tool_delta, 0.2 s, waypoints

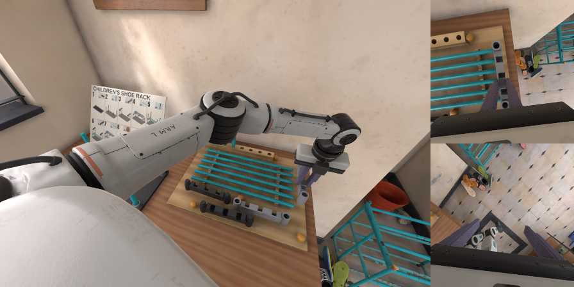R 470 306 -179, 0 100 0, 26 0 -97, 128. L 313 489 372, 5 99 15, 94 0 -33, 21. Base. Head 40 40. Camera 572, 0 64 77, 100 0 0

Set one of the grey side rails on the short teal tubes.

R500499500500500500500 L500469463499499500479 B500500500 E499500
